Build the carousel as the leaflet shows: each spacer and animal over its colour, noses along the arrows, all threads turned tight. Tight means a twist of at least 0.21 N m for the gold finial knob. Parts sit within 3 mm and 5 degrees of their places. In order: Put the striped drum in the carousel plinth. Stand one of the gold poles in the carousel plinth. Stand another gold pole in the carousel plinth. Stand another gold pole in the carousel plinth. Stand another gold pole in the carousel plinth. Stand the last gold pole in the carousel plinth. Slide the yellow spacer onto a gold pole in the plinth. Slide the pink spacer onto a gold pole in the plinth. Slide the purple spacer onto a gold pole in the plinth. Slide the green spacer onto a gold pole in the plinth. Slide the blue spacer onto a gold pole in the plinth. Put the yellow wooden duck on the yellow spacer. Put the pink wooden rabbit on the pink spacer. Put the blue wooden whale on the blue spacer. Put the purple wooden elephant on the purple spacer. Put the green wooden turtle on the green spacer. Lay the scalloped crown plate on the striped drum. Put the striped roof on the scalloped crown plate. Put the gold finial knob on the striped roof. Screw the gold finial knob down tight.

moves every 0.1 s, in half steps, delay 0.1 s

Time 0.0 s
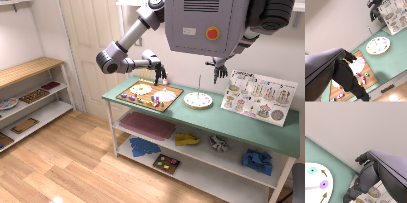C531 R616669604500600500551500586096t515488623i526605624m505606625r484606622l460602603e613570518 L507651567500600500449500414096t515512623i526395624m505394625r484394622l460398603e443585485

hold
R500506500e500506500 L500506500
R500518500e500518500 L500518500e500518500
R500534500e500536498 L500534500e502534500
R500548500e496560490 L500546500e504546496
R500554500e487590473 L500552500e508552494
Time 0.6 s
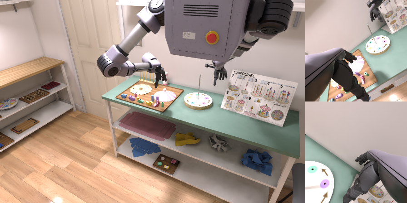C531 R616675604500600500551500586096t515488623i526605624m505606625r484606622l460602603e613575518 L507657567500600500449500414096t515512623i526395624m505394625r484394622l460398603e443589485

R500548500e493570484 L500548500e506546496
R500542500e500544498 L500542498e502542498
R502536504e504528508 L500536500e498538502
R498532500e511502522 L500530500e490532508
Re509486522 L500514500e490516508
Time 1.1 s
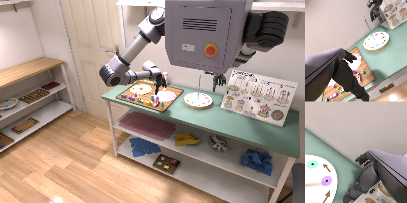C531 R616687604500600500551500586096t515488623i526605624m505606625r484606622l460602603e612590515 L507669566500600500449500414096t515512623i526395624m505394625r484394622l460398603e444601484

hold
L500500500
hold
hold
R504502512512498500500
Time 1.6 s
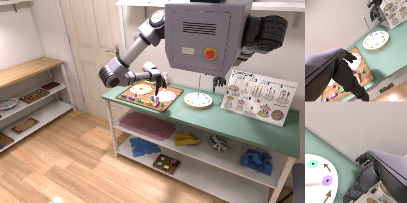C531 R615688604500600500551500586096t515488623i526605624m505606625r484606622l460602603e613588518 L507669567500600500449500414096t515512623i526395624m505394625r484394622l460398603e443603485

R507504522524498499500
R507504530536496499500
R503500536544492502500
R499498526540490504500e493524486
R495496514532492503500e488504500
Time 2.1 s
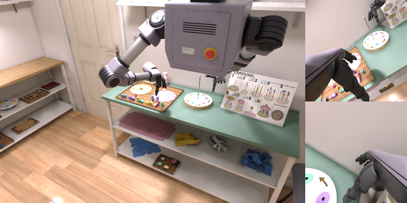C531 R616688612499596528547476585096t515488623i526605624m505606625r484606622l460602603e612595514 L507670567500600500449500414096t515512623i526395624m505394625r484394622l460398603e443603485

R492494512524492503500e480504499
R492498506516492503500e480510495
hold
R502498502502500500500
hold
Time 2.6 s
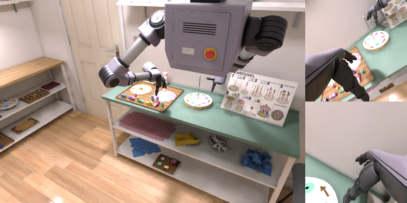C531 R615687615494590543543464583096t515488623i526605624m505606625r484606622l460602603e609597514 L507670567500600500449500414096t515512623i526395624m505394625r484394622l460398603e443603485

hold
R500498502502500500500
R498488512508496504500
R495478520514490509500
R495476518516488509500e517516485
R499470518516490507500e529514485
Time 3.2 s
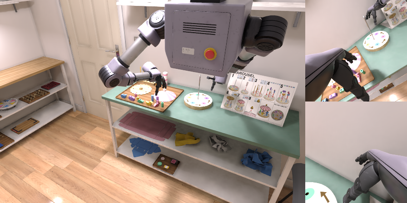C531 R614684617490587547541460582096t515488623i526605624m505606625r484606622l460602603e609598513 L507670567500600500449500414096t515512623i526395624m505394625r484394622l460398603e443603485

R501468516516492507500
R501468516516490507500
R496470512516488509500
R496460508518482511500
R496442504523474513500
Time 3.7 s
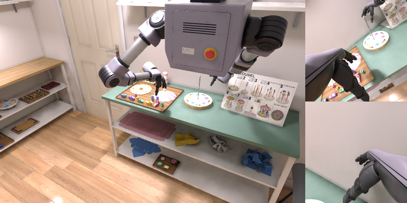C531 R613676622479579558536452580096t515488623i526605624m505606625r484606622l460602603e614599511 L507670567500600500449500414096t515512623i526395624m505394625r484394622l460398603e443603485

R500438496524472511500
R500462490514480507500
hold
R498500498500498502500
hold
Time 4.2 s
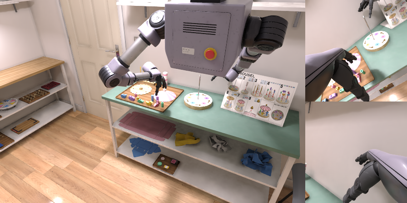C531 R612665621463568563526443578096t515488623i526605624m505606625r484606622l460602603e623590515 L507670567500600500449500414096t515512623i526395624m505394625r484394622l460398603e443603485

hold
hold
R500500500500498500500
R500498498504496500500
R500496494510490498500
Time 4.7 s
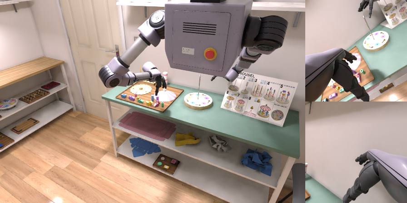C531 R612664622462568563525442578096t515488623i526605624m505606625r484606622l460602603e623590515 L507670567500600500449500414096t515512623i526395624m505394625r484394622l460398603e443603485

R499498486514482497500
R497496476518474495500
R496502462518468493500
R496510444516462489500e498554456
R495520426511458486500e498556452
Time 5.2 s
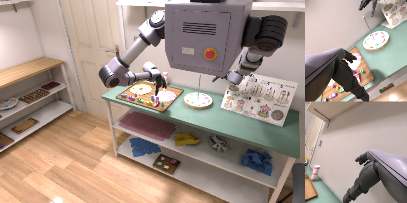C531 R611664615451561562505431572096t515488623i526605624m505606625r484606622l460602603e623600509 L507670567500600500449500414096t515512623i526395624m505394625r484394622l460398603e443603485

R496530410505454484500e494558446
R500538396495454484500
R507544386487456481500
R513548380481458479500
R517544387477464481500
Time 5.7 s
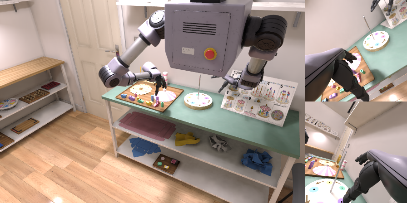C531 R611674587441571537464435567096t515488623i526605624m505606625r484606622l460602603e621616493 L507670567500600500449500414096t515512623i526395624m505394625r484394622l460398603e443603485

R520538399477472481500
R519528417479478485500
R517520439482484489500
R511510464488490494500
R503504486
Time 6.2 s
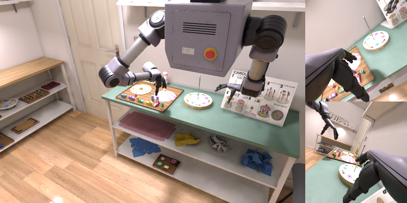C531 R616683563447584511442455568096t515488623i526605624m505606625r484606622l460602603e619623481 L507670567500600500449500414096t515512623i526395624m505394625r484394622l460398603e443603485

hold
hold
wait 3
Lr500501500
Lr502518501l501505503
Lr504548490l507532506
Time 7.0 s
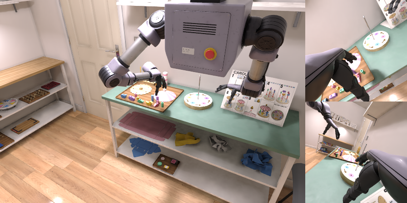C531 R616683562447584509441456567096t515488623i526605624m505606625r484606622l460602603e619623481 L507670567500600500449500414096t515512623i526395624m505394625r484395622l460398603e443603485

Lr505563461l512559488
Lr503545449l511556462
Lr501519460l506531451
Lr500502479l501507467
Lr500500492l500501490
